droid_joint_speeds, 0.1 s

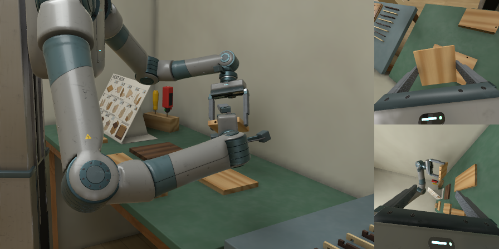R joints 9 37 -23 107 116 -59 7, 480 -84 272, 7 99 -9, 10 -10 -99, 128. L joints 30 45 -29 97 84 -89 -90, 558 271 199, -4 -54 -84, -88 42 -24, 119. Torso joints 879. Base. Camera 276 -1310 599, 8 97 -25, 100 -7 3

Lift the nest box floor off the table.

[-0.14, -0.60, 0.13, -0.77, 0.67, -0.56, -0.69, 0.00, -0.10, -0.24, 0.07, 0.25, 0.23, 0.24, -0.66, 0.15, 0.000, 0.000, 0.000, 0.00]
